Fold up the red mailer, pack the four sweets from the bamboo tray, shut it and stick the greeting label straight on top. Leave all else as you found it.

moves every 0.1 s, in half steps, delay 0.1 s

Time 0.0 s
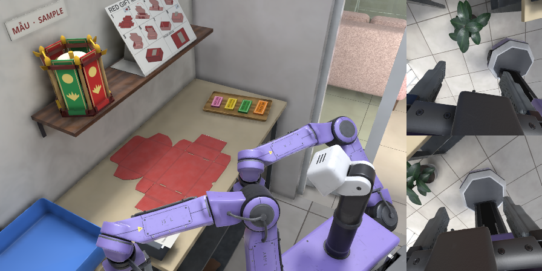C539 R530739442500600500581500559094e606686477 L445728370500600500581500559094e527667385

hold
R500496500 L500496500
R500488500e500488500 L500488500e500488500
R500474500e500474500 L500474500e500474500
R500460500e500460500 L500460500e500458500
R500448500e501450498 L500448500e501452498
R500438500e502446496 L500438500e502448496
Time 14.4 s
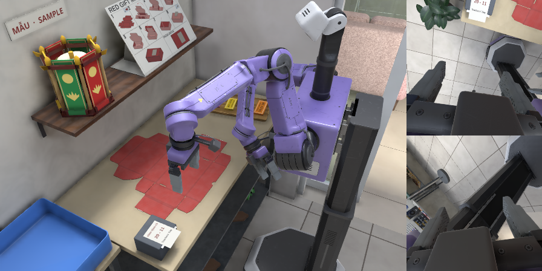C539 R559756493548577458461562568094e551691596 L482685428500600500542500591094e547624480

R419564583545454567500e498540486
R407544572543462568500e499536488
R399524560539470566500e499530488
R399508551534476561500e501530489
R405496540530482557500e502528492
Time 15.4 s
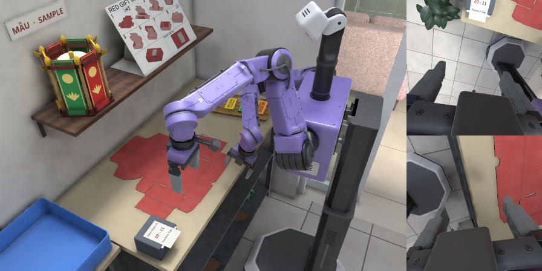C539 R526767518475595516417470548094e551705592 L482685428500600500542500591094e547624480

R479488506505498513500e501504498
R489494504
R496498503501500503500
hold
hold
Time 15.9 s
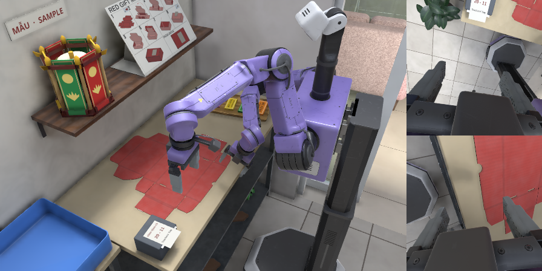C539 R521765520465592520420460545094e551706592 L482685428500600500542500591094e547624480

hold
L499500502
L497506505499504497500
L492514512497508492500
L486528520494514486500
L479540530493522479500e468512502
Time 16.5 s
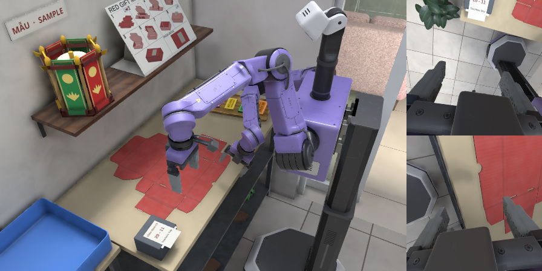C539 R521765520465591520421459545094e551706592 L481687429503600499545500589094e546624481

L474554539489528472500e462516501
L472566549489534468500e455520500
L471580559488540465500e446526505
L470592570490548462500e439532506
L474604581490554457500e433538505
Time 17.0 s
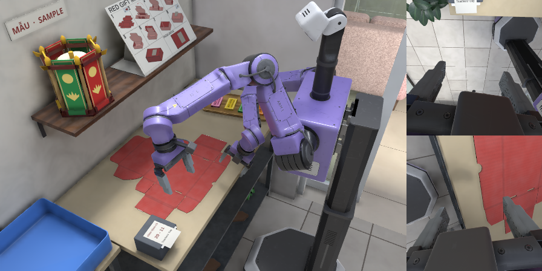C539 R521765520465591520421459545094e551706592 L476701439524596488565494576094e537628481

L477616591493558456500e429544503
L484624601497560456500e427552504
L492630612501562458500e427558504
L503634622507566459500e429566503
L513634633512566461500e431572500
